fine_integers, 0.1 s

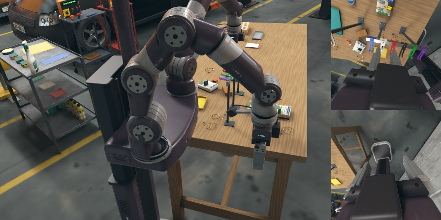R 388 -140 353, 0 0 -100, 0 -100 0, 94. L 221 575 343, 1 0 -100, -5 -100 0, 31. Base. Camera 376 -827 978, -30 77 -56, 95 31 -9
38831,-14043,35256,31411,4,-27,9400,22134,57534,34278,31360,-803,118,3073,0,0,0

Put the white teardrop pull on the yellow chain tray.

38830,-14064,35253,31415,3,-18,9400,21586,59117,34053,31459,-795,57,3073,0,1,1
